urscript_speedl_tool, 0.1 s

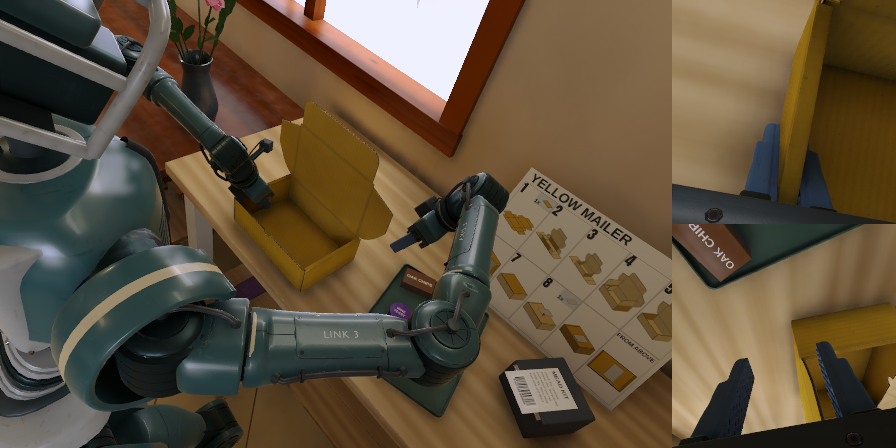R 261 625 582, -34 90 26, -68 -5 -73, 52. L -39 751 766, 36 88 32, 67 0 -74, 9. Base. Camera 773, 13 71 69, 98 -18 0

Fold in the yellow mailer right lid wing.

speedl(in_tool([-0.135, -0.054, 0.064, -0.06, -0.07, 0.12]), a=5) # right
rq_move(135) # right
speedl(in_tool([0.000, 0.000, 0.000, 0.00, 0.00, 0.00]), a=5) # left
rq_move(255) # left
set_base([0.000, 0.000, 0.00])
